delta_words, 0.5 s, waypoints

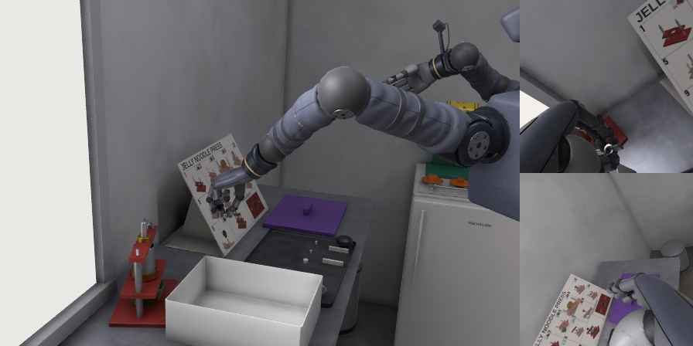R 358 208 1541, -92 38 -6, 6 30 95, 96, tips 15 -12 123, 21 106 124, 4 106 125, -13 107 122, -28 104 102. L -68 506 1285, -9 100 2, 97 10 -24, 7, tips 16 -36 124, 24 -56 126, 6 -59 125, -10 -43 56, -22 -42 51. Base. Camera 711, 1 30 95, 100 -4 0

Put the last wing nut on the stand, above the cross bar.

R left 1 near 1t500500500 L left 122 up 15 near 155 tipnear 2 cw 5 tipright 4 close 7t501484495i498508497m500508496r500500500l500500500 B500500500
